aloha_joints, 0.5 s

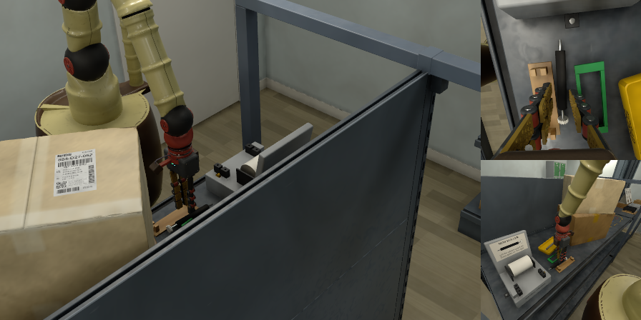R joints 1 7 40 106 0 26 -91, 473 -8 62, -1 0 -100, 100 -1 -1, 27. Torso joints 415. Camera 1644 -802 1236, -61 52 -59, 67 74 -5
[0.021, 0.129, 0.698, 1.858, 0.001, 0.461, -1.582, 0.20, 0.415]

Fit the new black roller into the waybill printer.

[0.020, 0.169, 0.722, 1.839, 0.001, 0.417, -1.576, 0.20, 0.415]
